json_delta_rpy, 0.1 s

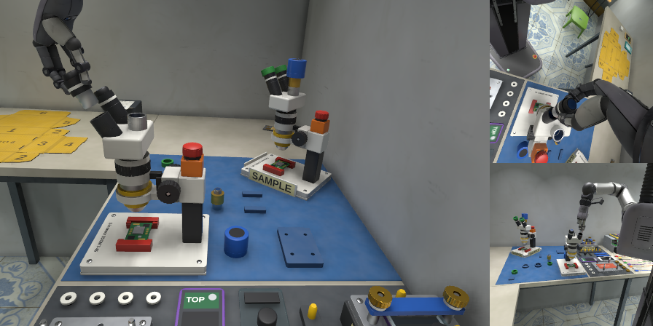R 330 -120 314, 13 -42 -90, -4 90 -43, 23, tips 11 22 104, 20 59 105, 5 58 105, -8 36 47. Base. Camera 63 -561 413, 79 46 -42, 53 -85 7

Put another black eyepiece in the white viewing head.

{"arm": {"grip": 0.11}}
